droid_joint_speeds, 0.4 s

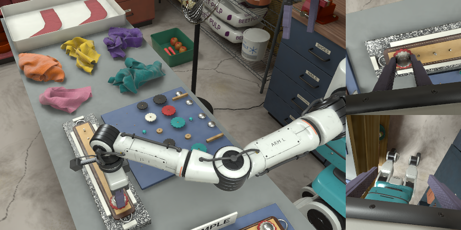R joints 118 22 -96 75 -48 105 -122, 425 -85 280, -29 12 -95, -2 -99 -12, 128. L joints 35 85 -26 49 80 -94 43, 305 754 63, 0 0 -100, 99 -14 0, 37. Torso joints 358. Base. Camera -212 910 923, 59 -40 -71, -56 -83 0

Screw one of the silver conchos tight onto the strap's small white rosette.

[0.00, 0.00, 0.00, -0.01, 0.00, 0.01, 0.00, 0.00, 0.27, 0.06, -0.39, 0.04, 0.12, 0.06, 2.11, 0.71, -0.004, 0.000, 0.000, 0.000]
